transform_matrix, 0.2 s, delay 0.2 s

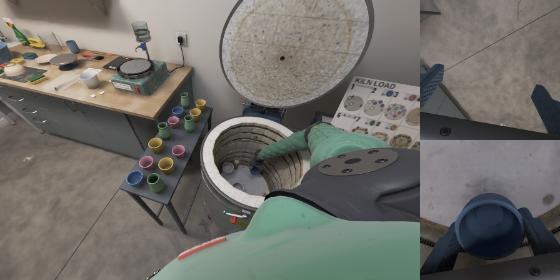R 505 -674 114, -1 0 -100, 91 41 0, 69. L 592 693 1053, 0 0 -100, 0 100 0, 110. Base. Head -30 50. Camera 126 -38 1267, 55 -32 -77, -50 -87 0
right matrix: -0.407 0.913 -0.006 0.505 0.913 0.407 0.002 -0.674 0.005 -0.004 -1.000 0.114; gripper: 0.069
left matrix: -1.000 -0.001 -0.002 0.592 -0.001 1.000 0.000 0.693 0.002 0.000 -1.000 1.053; gripper: 0.110
base: 0.000 0.000 0.000
head: -0.524 0.873

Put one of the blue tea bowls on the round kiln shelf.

right matrix: -0.408 0.913 -0.004 0.506 0.913 0.408 0.002 -0.673 0.004 -0.003 -1.000 0.109; gripper: 0.064
left matrix: -1.000 -0.001 -0.001 0.592 -0.001 1.000 0.000 0.693 0.001 0.000 -1.000 1.052
